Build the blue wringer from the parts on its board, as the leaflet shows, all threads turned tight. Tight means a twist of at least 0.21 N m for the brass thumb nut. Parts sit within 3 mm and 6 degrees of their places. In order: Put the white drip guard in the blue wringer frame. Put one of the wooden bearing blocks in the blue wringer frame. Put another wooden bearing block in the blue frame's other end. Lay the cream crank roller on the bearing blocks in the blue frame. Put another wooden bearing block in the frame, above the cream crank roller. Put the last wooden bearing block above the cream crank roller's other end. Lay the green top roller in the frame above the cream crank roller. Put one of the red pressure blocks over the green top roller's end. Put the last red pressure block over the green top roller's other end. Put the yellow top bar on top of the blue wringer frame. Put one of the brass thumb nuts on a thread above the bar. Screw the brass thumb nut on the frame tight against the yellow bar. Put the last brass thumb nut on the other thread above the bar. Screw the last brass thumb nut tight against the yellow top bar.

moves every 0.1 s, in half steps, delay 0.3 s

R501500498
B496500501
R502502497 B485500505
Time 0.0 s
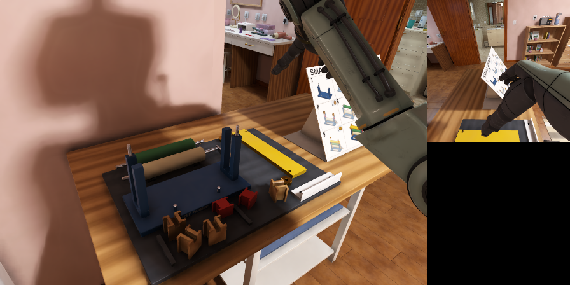C531 R555542420485578561595494530115t519487648i527625649m505626650r484626645e578550310

B471500510
B459499514
B453499516
B453499515
B457500511
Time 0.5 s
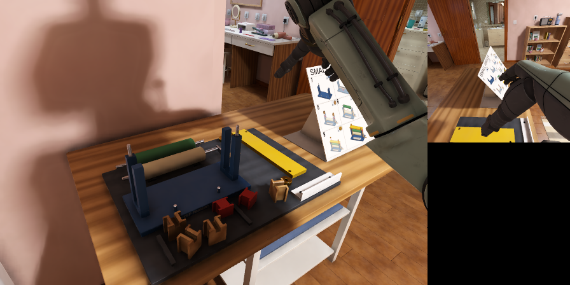C531 R556543413485578560595494532115t519487648i527625649m505626650r484626645e580550305

B466500511
B482500507
hold
hold
hold
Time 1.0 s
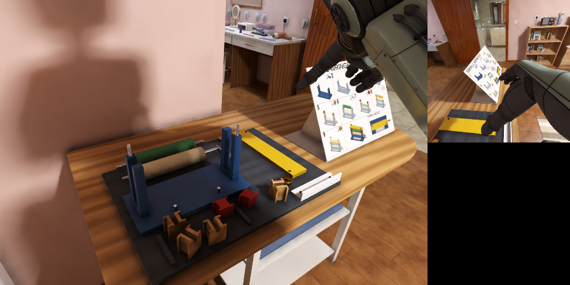C531 R563542390481578560593494537115t519487648i527625649m505626650r484626645e592550283

hold
hold
hold
hold
hold
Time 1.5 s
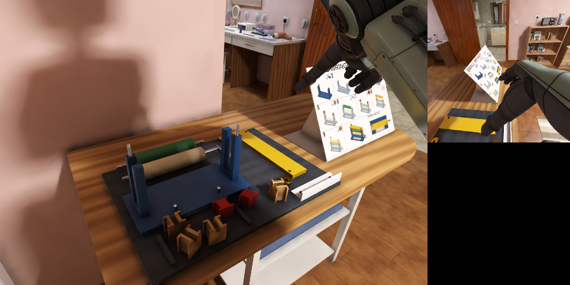C531 R561543392481578560593494537115t519487648i527625649m505626650r484626645e592550283

hold
hold
R503498495m500499500
R502500497i498500500m500482500r500490501
Ri495500500m500452485r500456495
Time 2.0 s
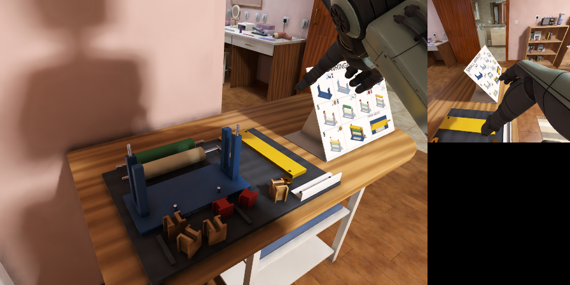C531 R562543392481578560593494537115t519487648i527625649m505626650r484626645e592550283

Ri493500499m502435458r502426464
Rm503447443r503436441
Rm503474455r503467445
Rr501493470
Rr500500489
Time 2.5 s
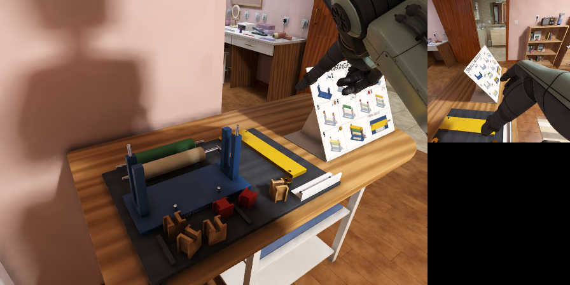C531 R562542392481578560593494537086t519487648i521625648m507559612r485554614e592550283

Rr500500494
hold
B494500500
B483500500
B474500500
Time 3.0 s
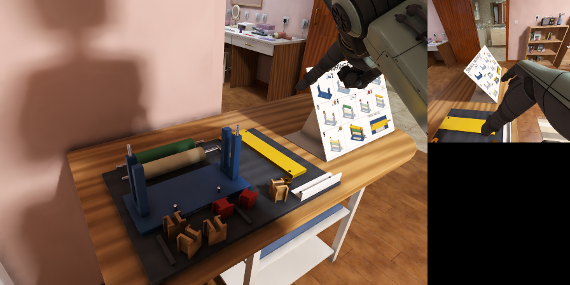C531 R562542392481578560593494537082t520487647i520625648m508552590r486548581e592550283

B473500500
B481500501
hold
hold
hold
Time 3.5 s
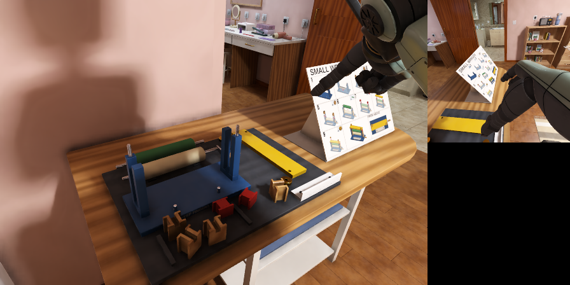C531 R569542381481578560593494537083t520487647i520625648m508552590r487548580e598550274

hold
hold
hold
hold
hold
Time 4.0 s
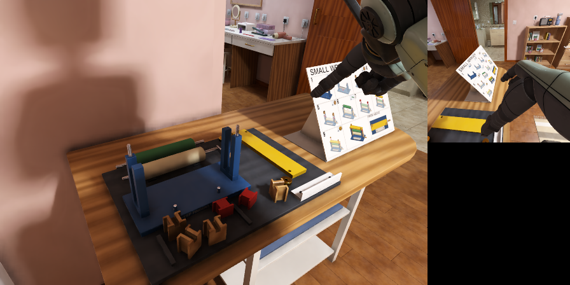C531 R567543383481578560593494537083t520487647i520625648m508552590r487548580e598550274

hold
hold
R503498495
R502502497498496499500t500503501i499490502
R502510501493492495500t500507501i499487502
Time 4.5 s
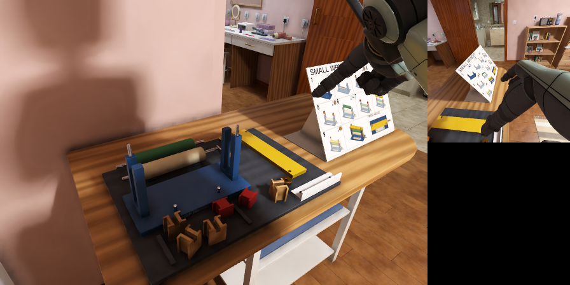C531 R567542382481578560593494537083t520487647i520625648m508552590r487548580e598550274

R503516502489486492500t500510501i500485501
R503520502485480490500t500511500i500488500
R504522501483476486500t500510500i500489500
R506524502482474484500t500510500i500489500
R505526503480474486500t500511500i500489500
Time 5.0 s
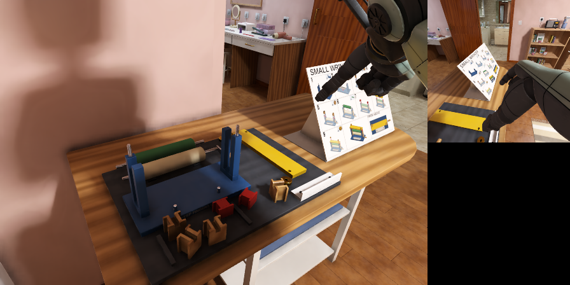C531 R568545383480582553589493545067t520495649i519610650m508552590r487548580e598550274

R504528505482474487500t500512500i500489500
R502528504482472487500t500511500i500489500
R503528502482472487500t500511500i501489500
R505528503484472488500t500511500i501489500
R505528503485470490500t500510500i500494500
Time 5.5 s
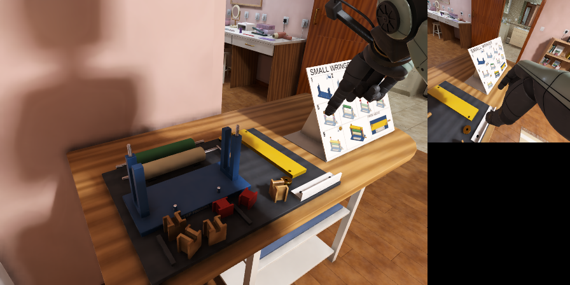C531 R568552383481593532574492567042t520512649i519593650m508552590r487548580e597550275

R503530502485468490500t500510500i500495500
R503530502487468491500t500510500i500496500
R505530503487470491500t500502499i500495499m500500499r500500499
R505532503489468492500t501514496i503482495m500500497r500501497
R503534502490468493500t500501500i500499500m499500500r500501500
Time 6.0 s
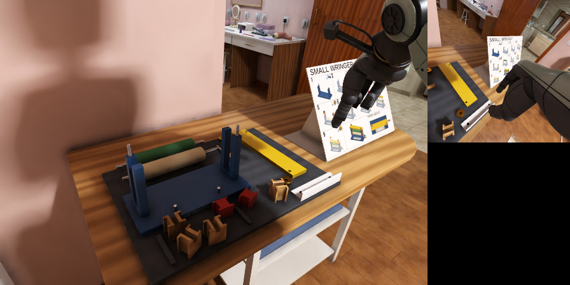C531 R569561384486598511548497588019t520529649i520581650m508552590r487548580e597550277

R503534502490468493500t500501501m500500501r500500501
R503534502490466493500t500499501i499503501m500500501r500499501
R504534501491466496500t501515496i502486496m500500497r500500497
R503536502495466497500t500501500i500503500m499500500r500499500
R505536503497466498500t499497501i499507502m500500501r500500501
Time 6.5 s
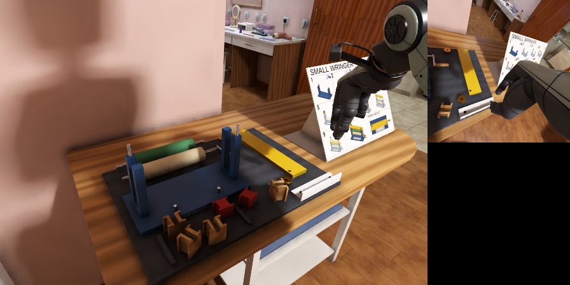C531 R570569385492600498522504598012t520533648i521576650m508552590r487549580e596550278

R504538501497464498500
R504538501500464497500
R504538501503466500500
R506540499504466501500
R505542496506466499500
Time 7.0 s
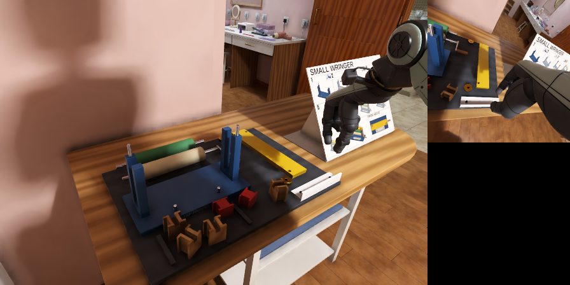C531 R571579385498600491488509599012t519534648i521578650m508552590r486548580e597550279

R505540496507468500500
R504536498509472501500
R504532498509476501500
R504530498507482500500
R502530497504490501500
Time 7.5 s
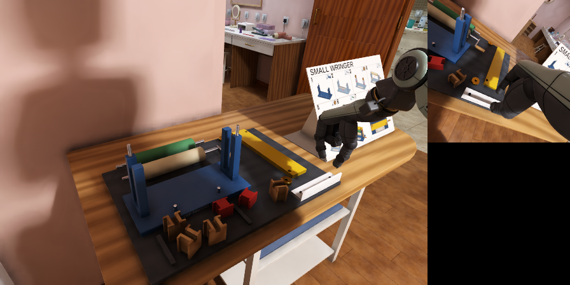C531 R572589386501600495457505590012t519534649i521578650m508552590r486548580e597550277

R502524497502494501500
R502512497502498501500
hold
hold
hold
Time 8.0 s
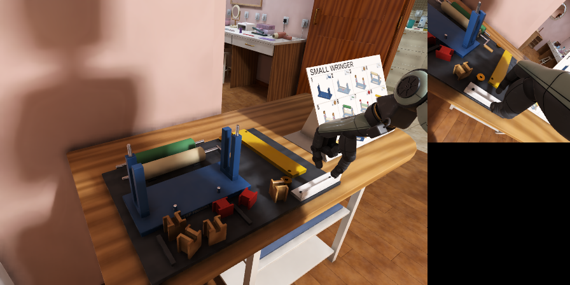C531 R572596386500600499446501584013t519534649i521578650m508552590r486548580e597550275

hold
R502502497
R503502495
hold
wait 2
R501516498t500504500i500496500
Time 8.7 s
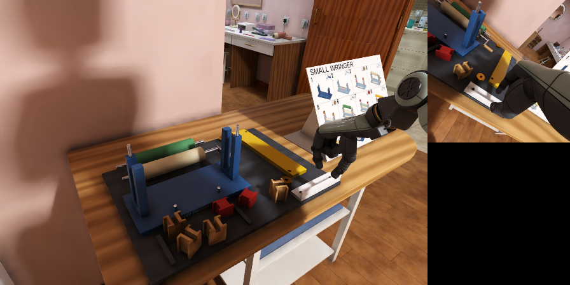C531 R572596386500600500447500585013t519534649i521578650m508552590r486548580e597550274

R502532497t500505500i500494500
R502540497
R502540497t500504500i501494500
R502534497t500504500i501494500
R501524498t500504500i501494500
R501514498t500504500i501494500
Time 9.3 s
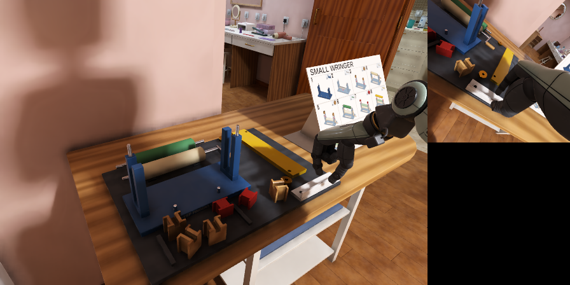C531 R572602386500600500447500585006t519538649i521573650m508552590r486548580e597550274

R501508498t500504500i500500499
R502504497499500502500t500504500
R502500497498500503500t500504500
Rt500504500i500501500
R503500500501500498500t500505500i500502501
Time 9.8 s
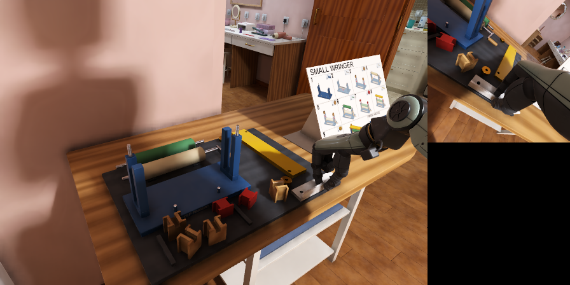C531 R572608386500600500447500585000t519543649i522566651m508552590r486548580e597550273

Rt500503499i500499500
Rt501507497i501492497m500500497r500500498
Rt501512495i502486495m500499496r500500496
Rt501513495i502486495
R501500498m500500496r500500496
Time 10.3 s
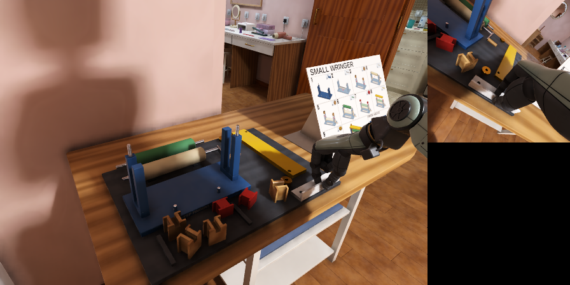C531 R572608385500600499447501585000t519548649i522570650m508552590r486548580e597550274

R501486498m500500496r500500497
R502466497m500500496r500500497
R502444497498500499500t502512496m500500496r500501497
R501428498497502498500
R502412501495504497500m500500496r500501497
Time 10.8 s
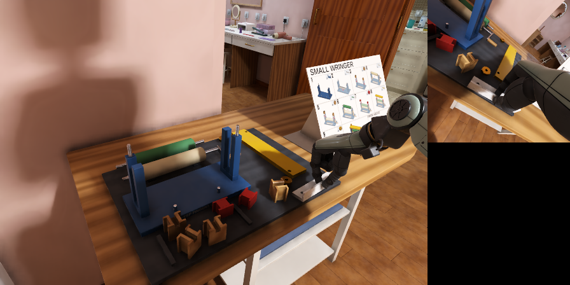C531 R572606386500600499447501585000t519549648i522568649m508552584r486548574e597550274

R500402500495504497500
R496398499495504497500m500501497r500501497
R490398497493504495500
R467410491493504495500
R440426487492504497500m500501498r500502499
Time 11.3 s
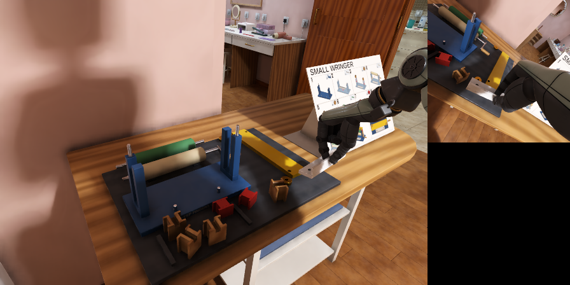C531 R572585386502600497449504586000t519549648i522568650m508552578r486550570e597550278

R418450481492504497500
R405472479493504495500
R399488477495504497500
R399496477494502498500
R399500477494502498500
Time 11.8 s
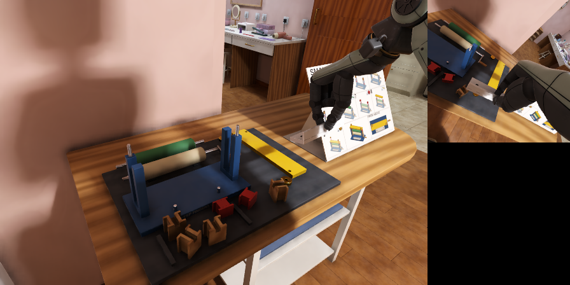C531 R560563383506599491453510587000t519549648i522568650m508554576r486552568e594549289

R399500477495504497500
R400500475495504497500
R399500477494504498500
R400502478496504499500
R401506477497502498500
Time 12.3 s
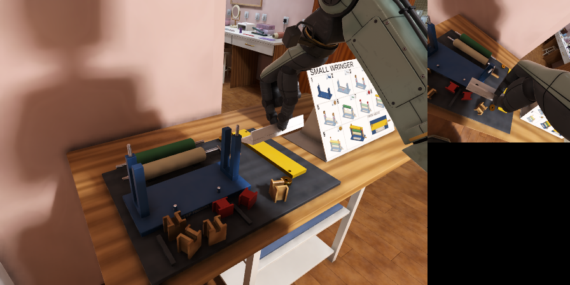C531 R528561376510598486457517589000t519549648i522568650m508554575r486552568e581546298

R404518476498502499500
R410532478
R432560481
R455582488
R481594492
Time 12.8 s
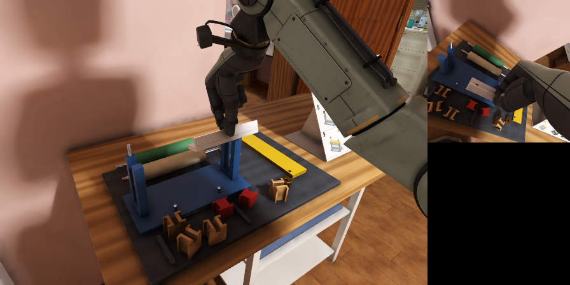C531 R501564370513597482460522589000t519549648i522568650m508554575r486552568e567542301

R498592496
R506584499
R506572499
R506556499500500503500t503512496
R506540499
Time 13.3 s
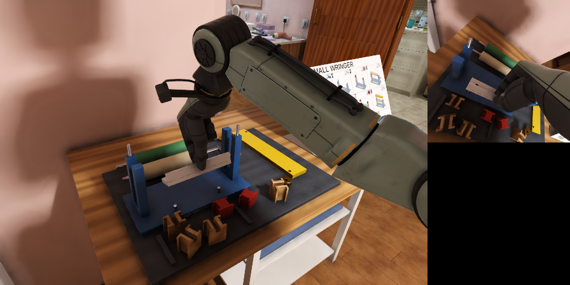C531 R492586368513597481460522589000t519549648i522568650m508554575r486552568e569543298

R504522498
hold
hold
hold
R502502497503498502500
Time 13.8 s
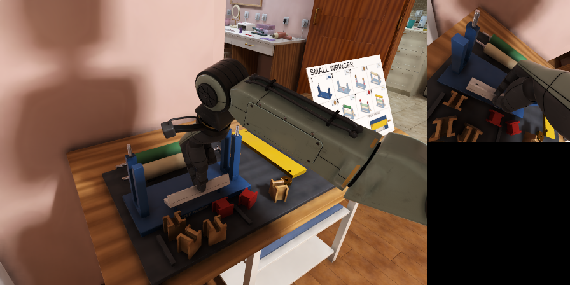C531 R492597368512598481460522589000t519549648i522568650m508554575r486552568e570544297

R503502495508498506500
R502506494508498506500
R501508496
R502510497502500501500
R502508497
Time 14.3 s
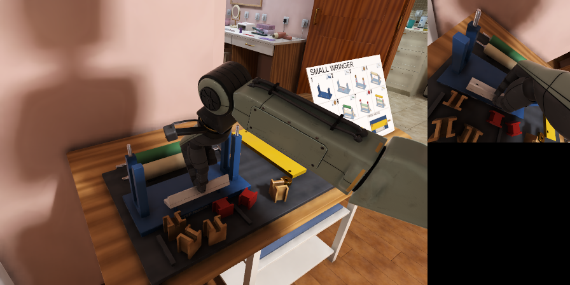C531 R492598368509598485458517589000t519549648i522568650m508554575r486552568e573545294

hold
R503502495
R505502493
hold
R503502495503500502500
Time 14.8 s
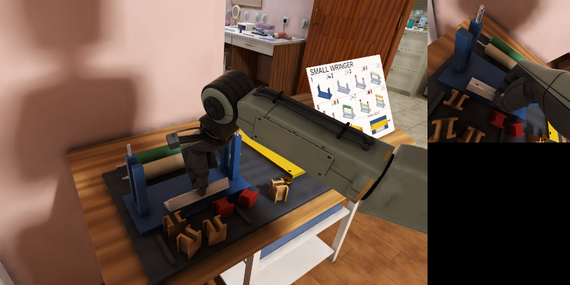C531 R492600368508599486458516589000t519549648i522568650m508554575r486552568e573545294

R505504493508500506500
R506508492516500509500
R507510490521500512500
R505510489520500514500
R504512491516500512500
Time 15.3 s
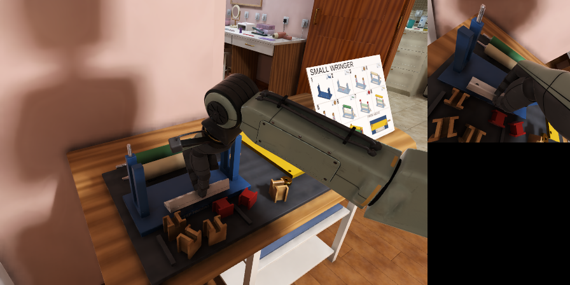C531 R492600367506599489458513590000t519549648i522568650m508554575r486552568e576546292

R505512493513500509500
R505512493510500507500
R503510495507500505500
R501506496
hold
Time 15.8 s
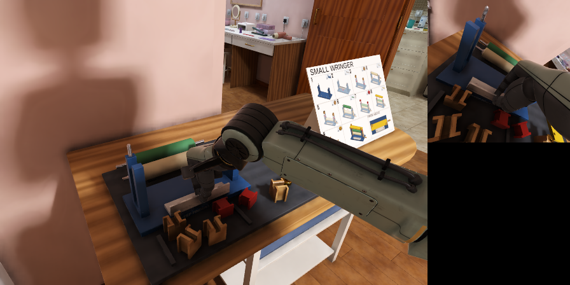C531 R493603366496600505457494590000t519549648i522568650m508554575r486552568e584549284

hold
Rt503512496i502488496
Rt502506498i501494498
R504502498500500503500t500499500i500501500
R504502498499500504500
R504502498498500503500t500499500
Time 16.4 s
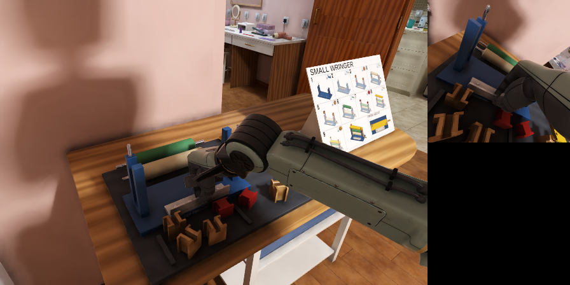C531 R493604366494600508458490590000t519549648i522568650m508554575r486552568e586549283

R501502498498500503500t500499500i500501500
R501498498498500503500t500498500
R504478498t500494500i499506500m500500501r500499501
R506458495499498502500t500488500i498509500m500499506r500498505
R517444483493498510500t500486500i498512500m500499505r500497508
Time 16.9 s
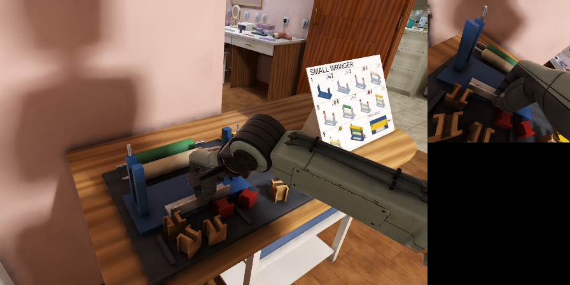C531 R493604366491599507458490590000t519547648i522569650m508554575r486552568e587549283

R532442469484496518500t500486500i498512500m500499509r500497508
R547460450479496522500t500487500i499512500m500500505r500499506
R557488437478496521500t500488500i499512500m500501505r500500504
R548512439479496519500t501490501i500508500m500500503r500500503
R530526450483496517500i500504500m500499504
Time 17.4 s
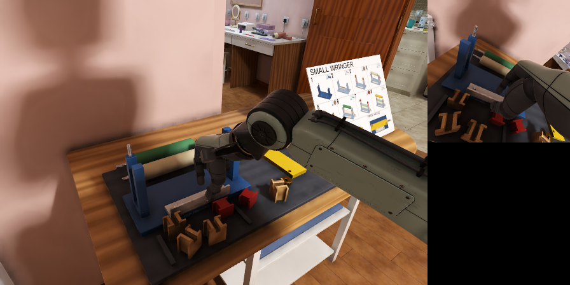C531 R496593362483599500457492590015t519533648i520582650m508553581r487549575e592550279

R512534469490498510500
R499534484495498504500i500499500
R496520492m500500501
R500508497499500502500
hold
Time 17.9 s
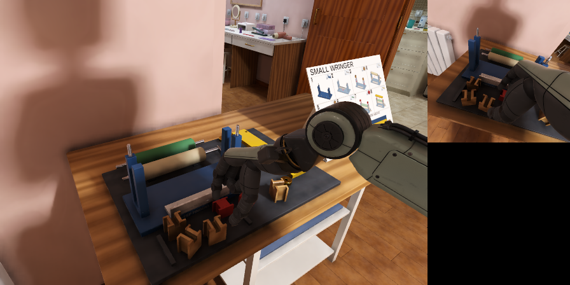C531 R506596348468593484455500589034t520519649i519593650m508552589r487548580e604549268

hold
R496514495t500502500i500498500
R491526491t500506500i500495500
R489532492500502500500
R489532492501502498500t500505500i500495500
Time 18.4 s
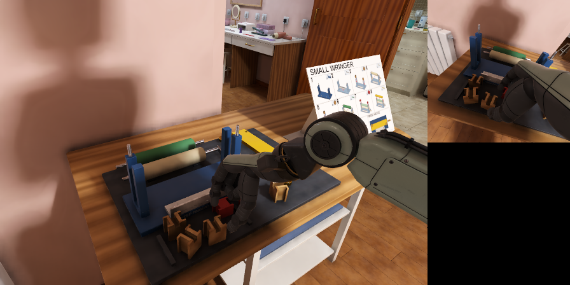C531 R505598348467593483454500589034t520519649i519592650m508552589r487548580e604549268

R491528491502500497500t499505500i500495500
R493520493503500495500t499505500i500495500
R495512497503500495500t500505499i501495500
Rt500505499i500495500
R502504497499500502500t500505500i500495500
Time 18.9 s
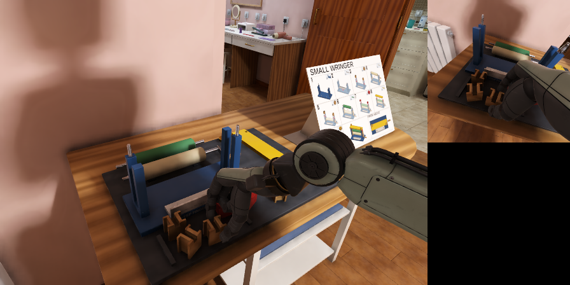C531 R502606346469594484455501589023t519526649i520585650m508552589r487548580e603550270

R502502497i500495500
R502502497499500502500t500503500i501495500
R501502498500500503500i500497499
R501502498499500504500t501510497i502490497m500500498r500500498
Rt501517495i502484495m500499496r500500496
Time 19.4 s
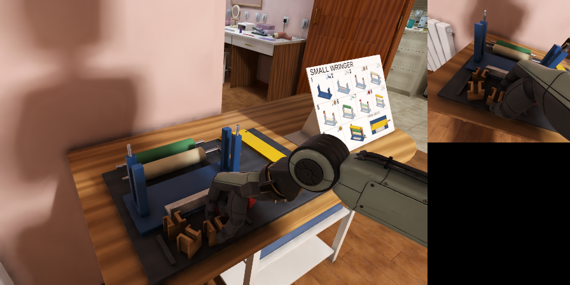C531 R502607346469594484455501589014t519532649i520580650m508552589r487548580e603550270

Rt502519495i503482495
Rm500500496r500500496
Rt502518495i503482495m500500496r500500497
Rm500500496r500500497
R501498498m500500496r500501497
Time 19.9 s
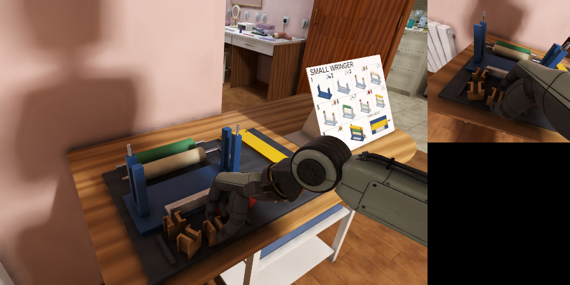C531 R502607346467593483455500589011t519534648i520578650m508551586r487548576e603550269

R501484498500502500500
R502468497499504502500m500500496r500501497
R503456495500514500500
R502446497500524500500m500501497r500501497
R501438496500532500500
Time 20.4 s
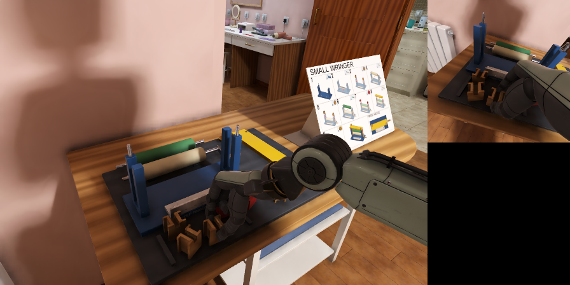C531 R502605346467593484455500589011t519534648i521578650m509552580r487549572e603549269

R501432496500536500500
R503430502500538500500m500502499r500501499
R505434513500538500500
R506442529498538499500
R509450543498538499500
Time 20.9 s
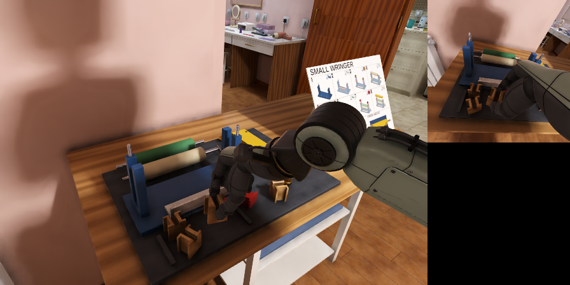C531 R502589346463593492478500597012t519534648i521578650m509553577r487550568e605549269

R511460554500538500500
R513464558501538498500
R514468559500536497500
R513470561498538499500
R512472562500538500500
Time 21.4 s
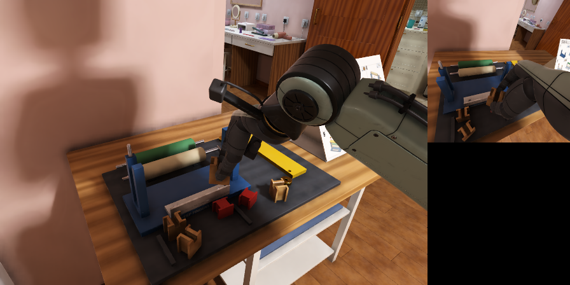C531 R504573358462592506518501598013t519534648i521578650m509554576r486551568e593550277

R512474562501538498500
R515472562501538498500
R513472561501538498500
R513472561500538500500
R513474561500538500500
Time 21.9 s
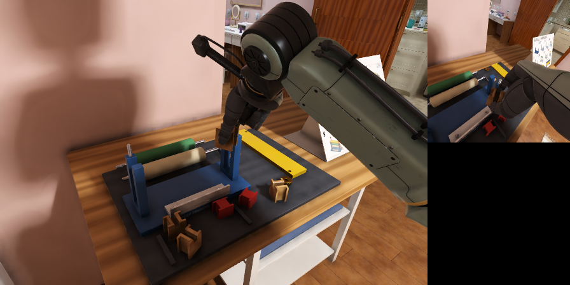C531 R508565375467593517548501588013t519534648i521578650m509554576r486551568e582548286

R511480557501536498500
R509492546501534498500
R505518523500528500500
R504542505500518500500t503518495
R502550497501508498500
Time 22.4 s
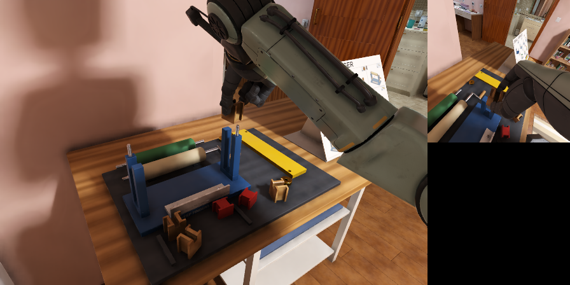C531 R511558394476593529578501562013t519534648i521578650m509554576r486551568e565541302

R501542496
R502524497
hold
hold
hold
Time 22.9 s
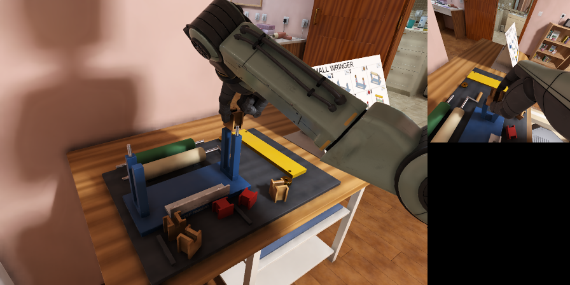C531 R512568396480593531585500553013t520534648i521578650m509554576r486551568e565541302

hold
hold
R500498497
hold
hold
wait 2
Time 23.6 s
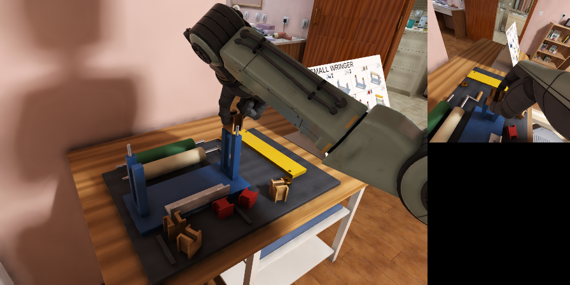C531 R512568396480593531585500553013t520534648i521578650m509554576r486551568e565541302

R502502497498498499500
R501506496497498498500
R501508498
R501510498
R502512497
R502512497
R501510498
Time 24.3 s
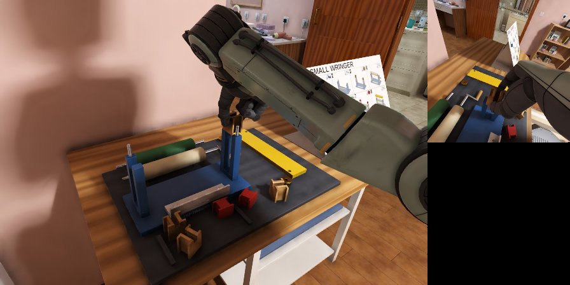C531 R512569396481594530584500554013t520534648i521578650m509554576r486551568e565540302

R501512498
R502512497
R502508497
hold
hold
